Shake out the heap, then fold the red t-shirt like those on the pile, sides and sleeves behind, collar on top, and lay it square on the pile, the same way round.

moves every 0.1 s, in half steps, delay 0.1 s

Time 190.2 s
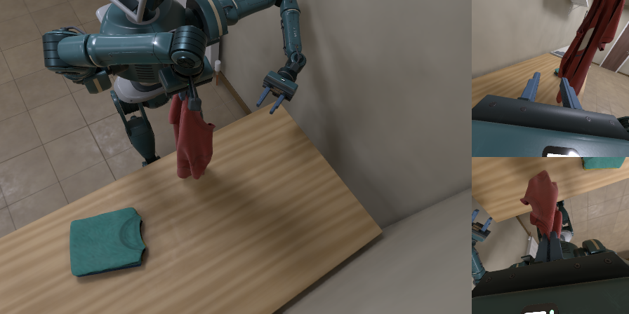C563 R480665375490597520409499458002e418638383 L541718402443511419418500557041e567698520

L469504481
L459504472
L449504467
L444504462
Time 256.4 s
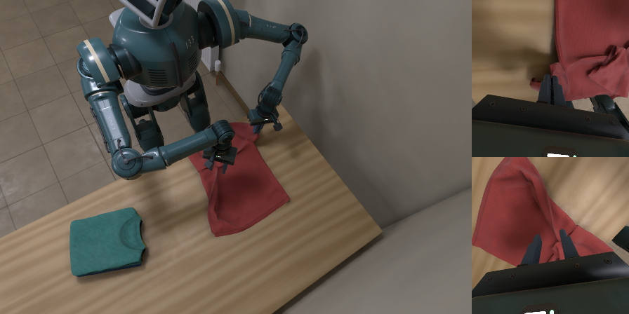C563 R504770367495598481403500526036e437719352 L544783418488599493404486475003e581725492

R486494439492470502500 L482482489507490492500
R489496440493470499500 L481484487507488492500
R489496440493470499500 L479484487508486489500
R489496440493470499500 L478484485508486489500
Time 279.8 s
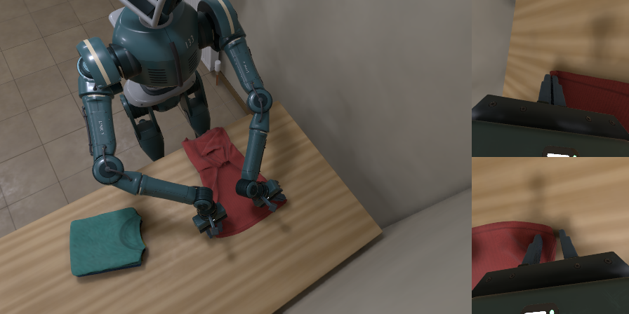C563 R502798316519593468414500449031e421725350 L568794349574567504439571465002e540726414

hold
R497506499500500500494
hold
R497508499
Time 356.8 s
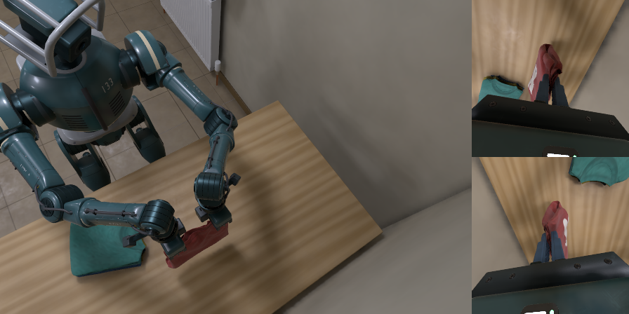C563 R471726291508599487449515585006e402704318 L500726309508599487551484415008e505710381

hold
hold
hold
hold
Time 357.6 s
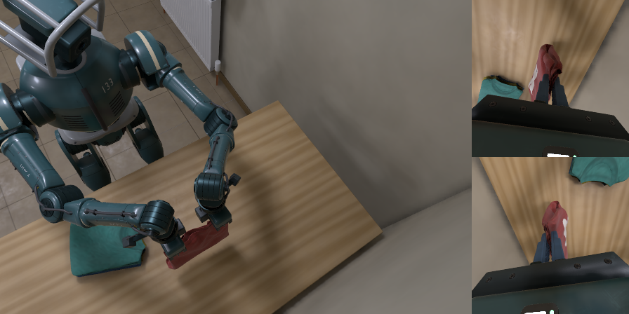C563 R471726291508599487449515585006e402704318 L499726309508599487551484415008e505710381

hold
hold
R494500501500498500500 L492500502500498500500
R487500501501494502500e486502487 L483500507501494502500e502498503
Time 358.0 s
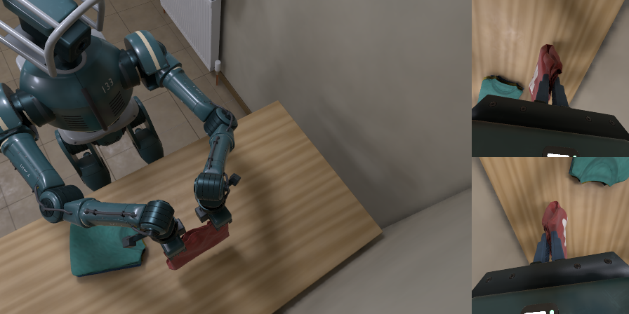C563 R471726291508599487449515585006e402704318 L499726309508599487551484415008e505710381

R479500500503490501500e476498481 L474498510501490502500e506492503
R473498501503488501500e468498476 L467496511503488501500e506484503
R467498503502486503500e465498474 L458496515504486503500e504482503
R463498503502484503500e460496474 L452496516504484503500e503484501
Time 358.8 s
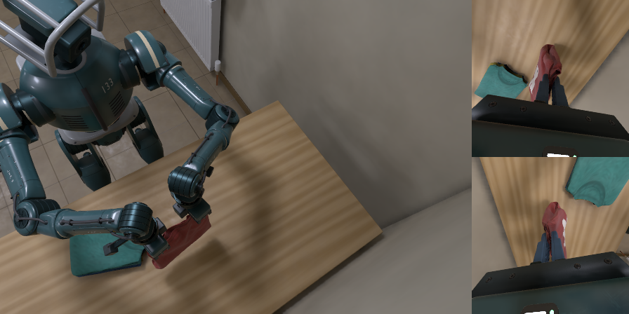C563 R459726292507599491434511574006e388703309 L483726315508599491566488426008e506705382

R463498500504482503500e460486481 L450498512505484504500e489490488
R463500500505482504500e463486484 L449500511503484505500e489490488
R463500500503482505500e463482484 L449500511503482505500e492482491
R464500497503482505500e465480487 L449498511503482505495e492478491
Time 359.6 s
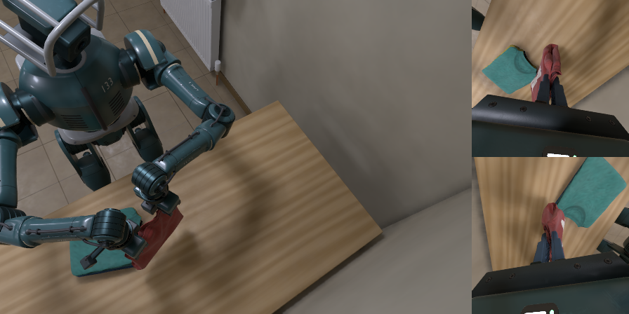C563 R443726292503600497416504554006e372696303 L461725320503600497584496446006e502698377

R466498496503482505500e469478494 L448498506504482507500e486474492
R466498496504482507500e470476496 L446498505503482505500e483472491
R466500496504482507500e471476498 L446500505501482506500e483472491
R466500496503482505500e469476499 L446500505502482508500e483472491
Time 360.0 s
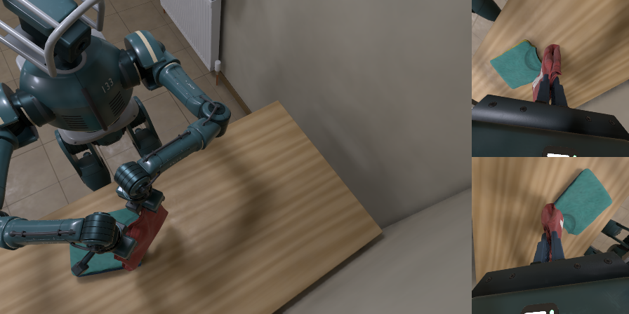C563 R436726292499600499409499542006e365691302 L450726322500600500591500458006e499692375

R464500497503482505500e469476499 L447498504504482507500e481476490
R464500497503482505500e470476501 L446498503503482505500e476482486
R466498496503482505500e473478501 L446500503503482505500
R467498498503482505500e473486501 L446500503501482506500
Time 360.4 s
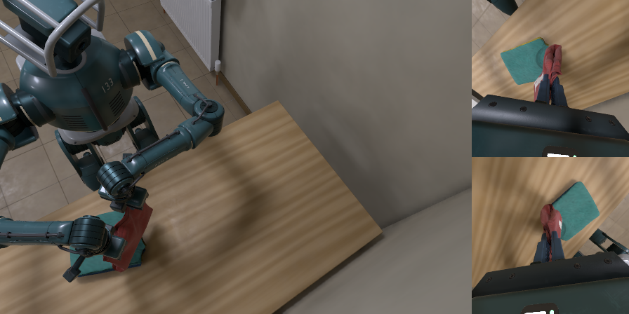C563 R428726291495600501405495530006e359686302 L438726323495600501595505470006e494687373

R464500497501484506500e476484502 L446500503501484506500
R464500497501484506500e474482503 L445500501501484506500
R464500497501484506500e476486502 L446498498499484507500
R465500499501484506500 L446500498499484507500
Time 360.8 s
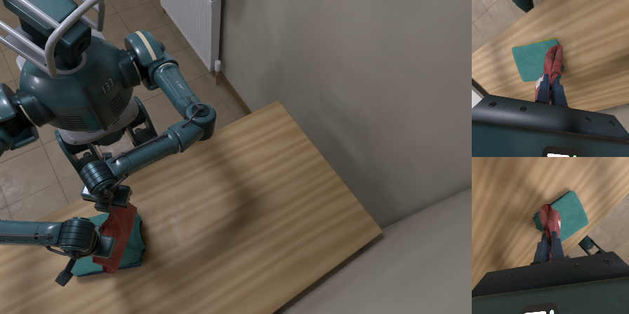C563 R421726290491600501402491518006e353683302 L426726323491600502598509482006e489687369

R467500498501484506500 L446500498499484507500
R466500496501484506500e477490504 L446500498501484506500
R464502497499484507500e476482507 L446500498501484506500
R465500499499484507500e473486506 L446500498499484507500
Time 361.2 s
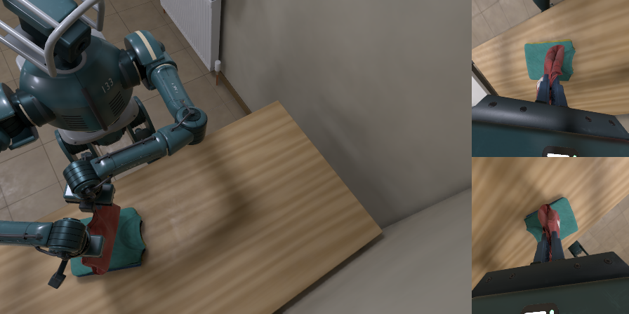C563 R413726290486599500401486506006e348681303 L415726323486599500599514494006e482687366

R467500498501484506500 L447500495499484507500
R464502497501484506500 L447502495501484506500
R463502496501484506500e472492507 L447502495501484506500
R461502497501486506500e471482510 L447502495498484505500
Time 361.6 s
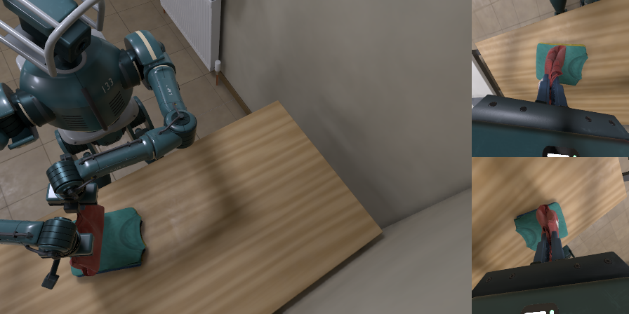C563 R405726290482598499402482494006e342680304 L403726323482598499598518506006e475687363

R461500497500488504500e468488509 L447502495498486505500
R460502495498490505500 L447502495499490507500
R458506494499490507500 L446504494499492507500
R460506495499490507500 L448506493498492505500
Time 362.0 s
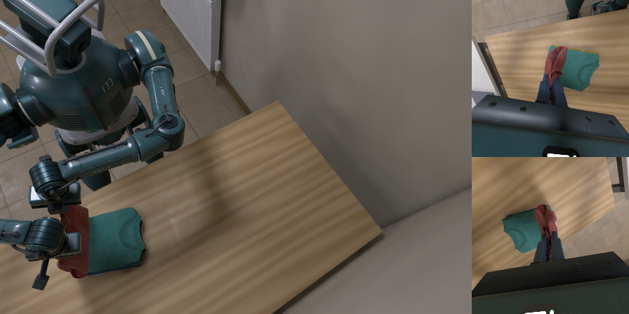C563 R397727289478598496404478485006e336678305 L391727322478597497596522516006e468687361

R460504495498492505500 L453506494498492505500
R466504496498494505500e475494509 L460506495498492505500
R475504496500496504500e483486510 L470504496
R483502498499496503500e488488507 L480502497499496503500
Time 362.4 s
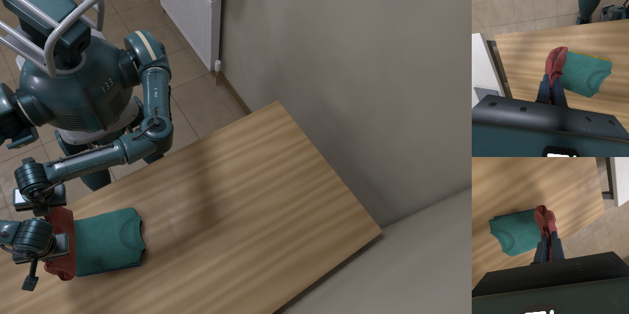C563 R389728288475597494405474480006e330678307 L382728321475597495594526520006e460688360

L490500499
R497500499 L496502500
hold
hold
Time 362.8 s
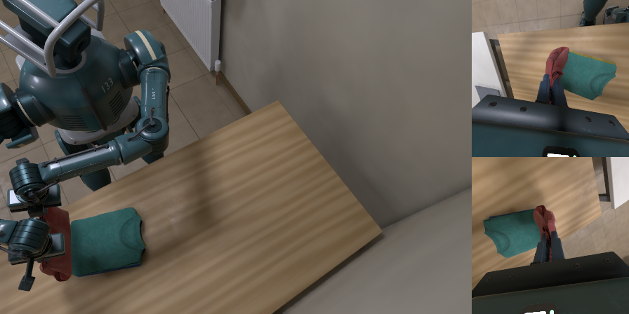C563 R386728288473596493406472478006e328677308 L378728320473596494594528522006e458688360

hold
hold
R501500502
hold
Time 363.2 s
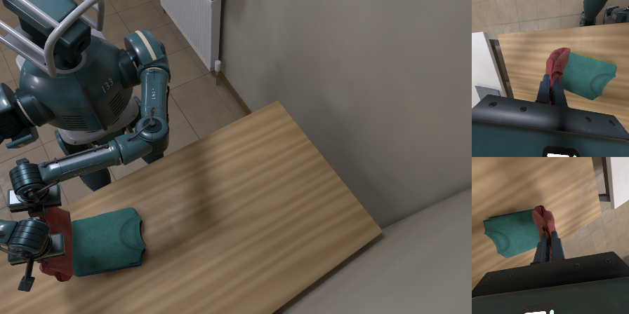C563 R386728288473596493406472478006e328677308 L378728320473596494594528522006e458688360

L501498502
hold
hold
hold
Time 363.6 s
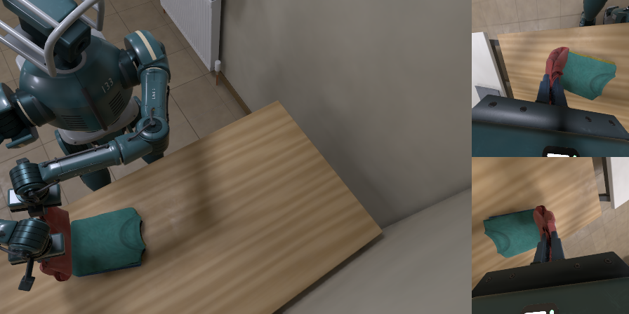C563 R386728288473596493406472478006e328677308 L378728321473596494594527522006e458688360

hold
hold
hold
hold
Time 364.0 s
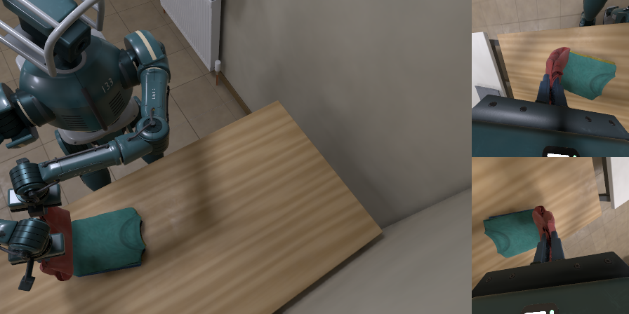C563 R386728288473596493406472478006e328677308 L378728321473596494594527522006e458688360

hold
hold
hold
hold
hold
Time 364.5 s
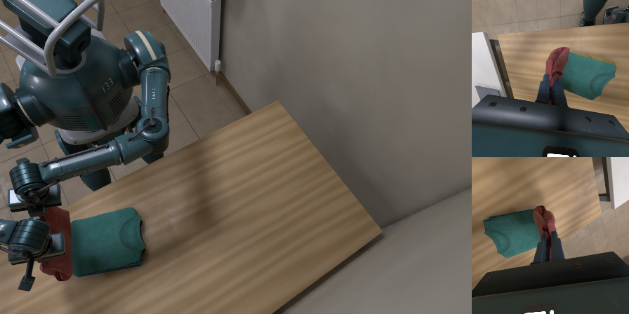C563 R386728288473596493406472478006e328677308 L378728321473596494594527522006e458688360

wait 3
R500504500 L497506499
R499510498 L497512499
R499516498501500502500 L498518497499500503500
R499520498 L500520496
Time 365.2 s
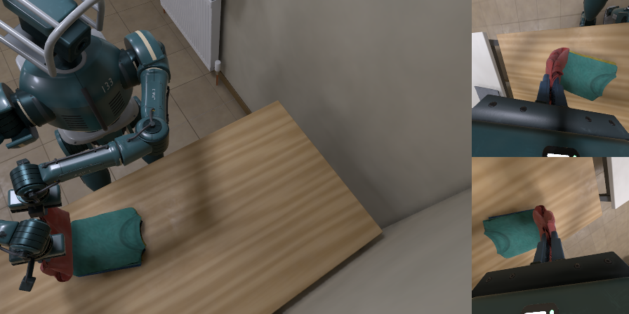C563 R386730288473596494406472478006e328677308 L378730321473596494594528522006e458689360

R501524497500498504500 L503524496499500503500
R503524496498498505500 L503524498498500505500
R511522499498500505500 L512524500498500508500
R518520504498500508500 L520520503498498508500
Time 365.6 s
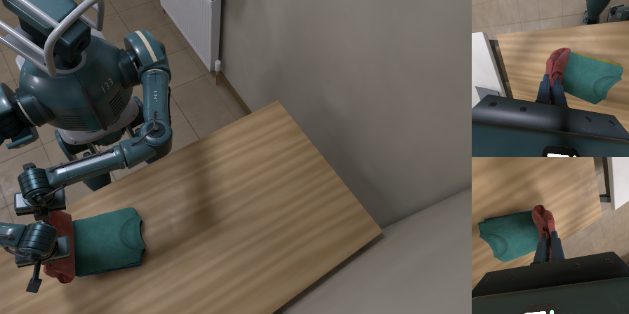C563 R387735287470595493407470478006e330679307 L378735320470595493593531521006e460692359

R522520506498500508500 L522520506499498507500e535512505
R523520508498500508500e537496493 L522520506498500508500
R522520506498500508500 L522518506498500508500
R522518506498498508500 L524518505499500510500
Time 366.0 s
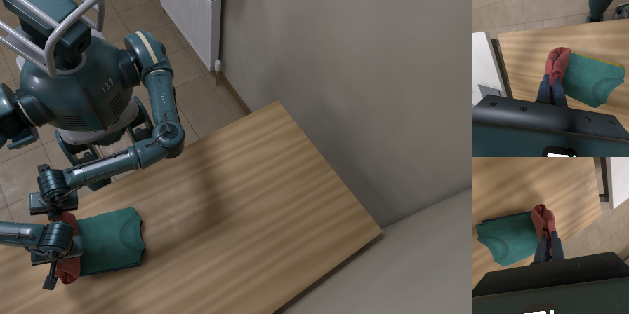C563 R391739288465593492409464479006e337679305 L382739321465593491591536521006e468696360

R520518507499498510500 L523520503499500510500
R520518507499500510500 L521520504498500508500
R522518506498500508500 L520518507498500508500
R519518505498500508500 L520518507498500508500
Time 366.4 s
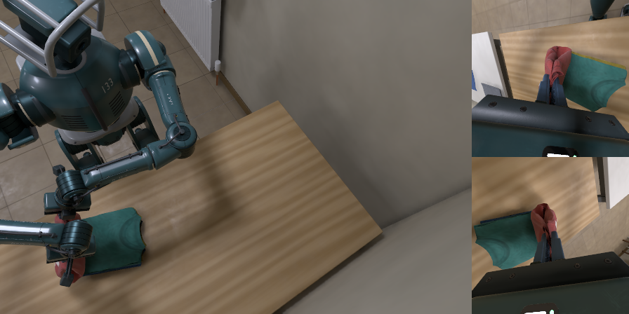C563 R396743289458590491412457479006e345680303 L388744322458590490588543520006e476701363

R519518505498500508500 L522518506498500508500
R520518507498500508500 L522518506499500510500
R522518506496500509500 L522518506499500510500
R522518506496498509500 L522518506498500508500
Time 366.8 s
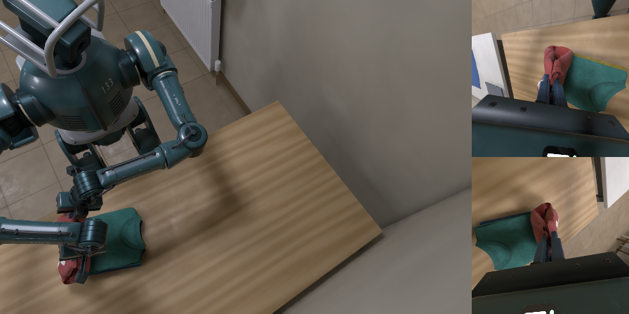C563 R400747291454588490414452480006e353682303 L392747323453588489585548520006e483706366

R522518506498498508500 L521520504498500508500
R520518507499500507500 L519520505498500508500
R520520507499500507500 L520518507498498508500
R521518504498500508500 L522518506499500507500
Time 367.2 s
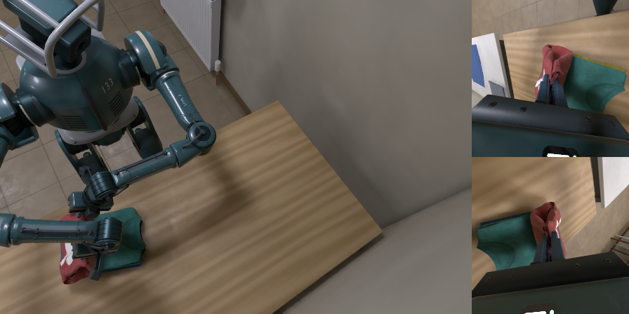C563 R405751292448584488418446480006e361684302 L397751325447584488582554519006e490711370

R521518504498500508500e541504507 L522520506499500507500
R520518507498500508500e544500509 L522520506498500508500
R522518506497500506500e544494512 L522520506497500506500
R522518506498500505500e541500511 L522518506497500506500
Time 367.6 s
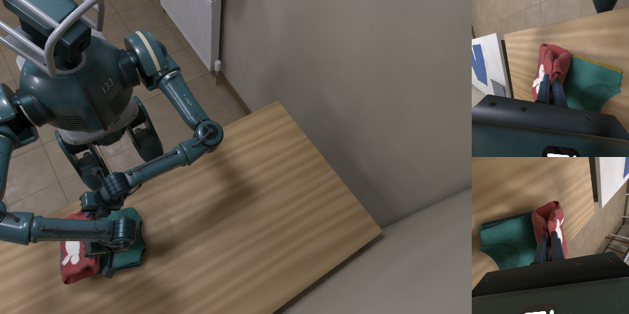C563 R409755293442581487421441481006e370685304 L401756326442581487579559518006e495716374

R522518506499500507500 L522518506499500507500
R520520507499498507500 L522518506499500507500
R520518507497498506500 L521518504498500508500
R522518506497500506500 L521520504498500508500
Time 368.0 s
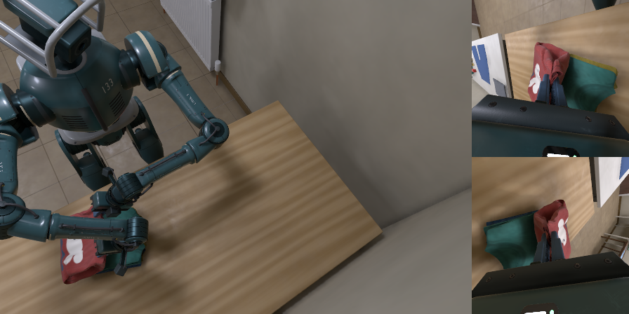C563 R414760294439578486424437482006e378687306 L406760327439578486576563517006e500720379

R522520506498500508500 L522520506498500508500
R522520506499500507500 L522520506499500507500
R519520505498500505500 L519520505499500507500e515512523
R519520505497500506500 L519520505498500505500
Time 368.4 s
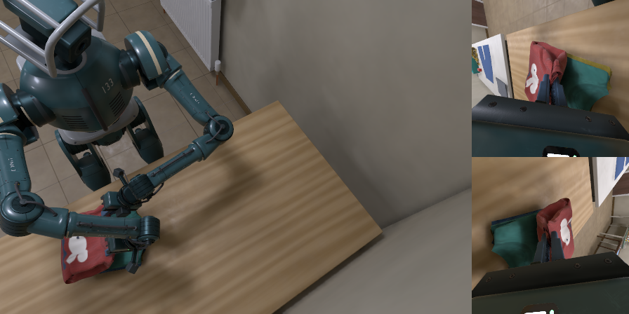C563 R418763296435575485428433483006e386692308 L410763328435574485572567517006e504725385

R519520505497498506500 L520522507498500505500
R520520507498498505500 L520522507498500505500
R520520507498500505500 L521520504497498506500
R519520505498500505500 L519520505498498505500
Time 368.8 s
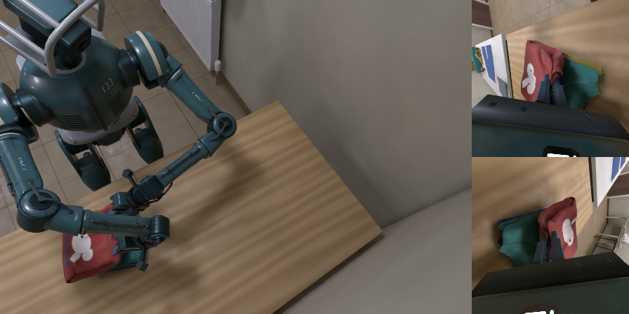C563 R423768297432571484431430483006e393696312 L415769329431571484569570516006e507728390

R519522505498500505500 L520522507498500505500
R519522505498500505500 L519522505498500505500
R520522507498500505500 L519522505499500507500
R519520505498500505500 L519520505499500507500
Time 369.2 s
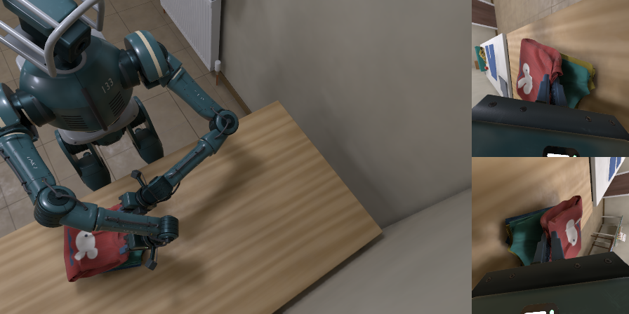C563 R427773298428568483434427484006e399702316 L419773331428568483566574515006e509732395

R518520504498498505500 L518520504498500505500
R515518506498500505500 L514518504497500504500
R510514506 L509514504499500503500
R508508502 L508508502499500503500
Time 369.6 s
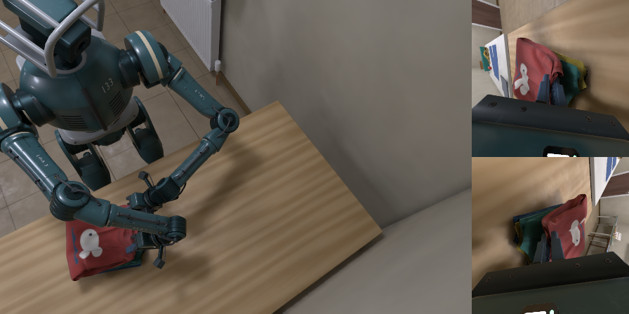C563 R431777299426565483437424485006e405708321 L422777332426565483563576515006e510735400

L505504502
hold
hold
hold
R500500500501500502500
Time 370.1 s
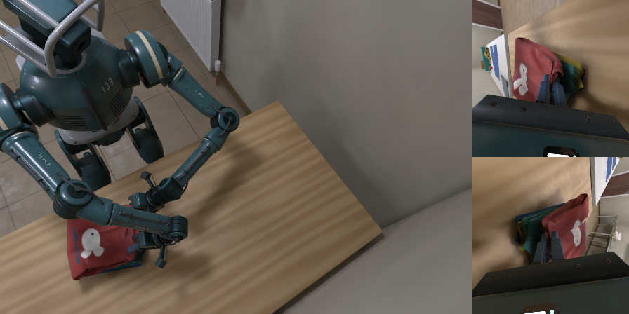C563 R431778299426565483437424485006e406710323 L423778332425564482563577514006e510736401

hold
R502502499 L500502500
R502502499498500501500 L502502499
R503504501 L504504500
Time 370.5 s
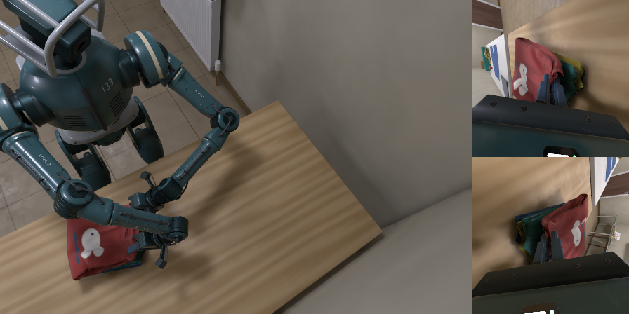C563 R431778299425564483437423485006e407710323 L423778332425564482563577514006e510736401

R505506502 L504506500
R506508499 L505506502499500503500
R504508500499500503500 L505506502
R504506500 L506506499
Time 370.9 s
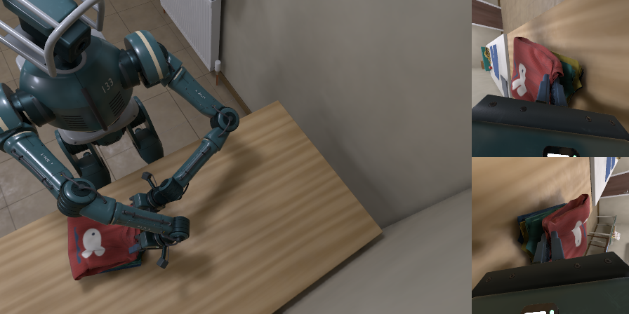C563 R432779299425564483438423485006e408712325 L424779332425564483562577514006e510737402

R506506499 L504506500
R506506499 L504506500
R504506500501498502500 L504504500
L503502501
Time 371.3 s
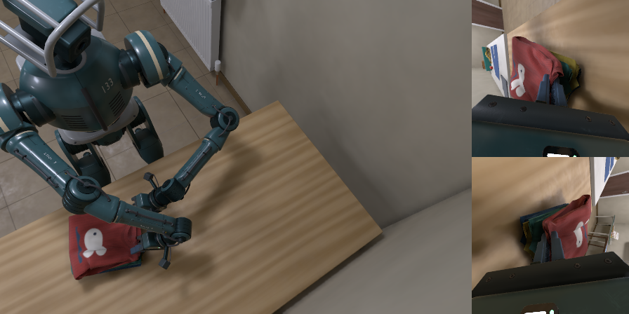C563 R433780299424563483439422486006e410714328 L425781332425563482562577514006e510737403

R502502499 L503502501
hold
hold
hold
R500502500499500498522 L500500500501500502522
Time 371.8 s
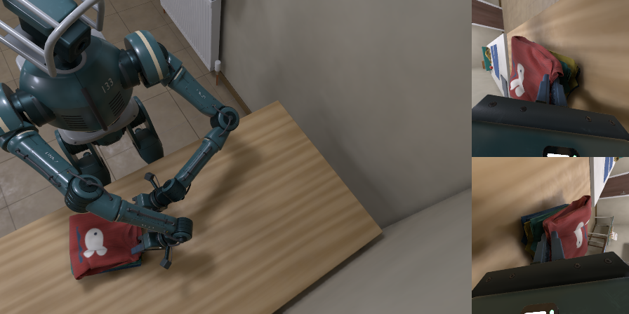C563 R433781299424562482440422485006e410715329 L426781332425563482562577514006e510737403

R500500500
hold
L500500500
R500500500500502500500 L500500500
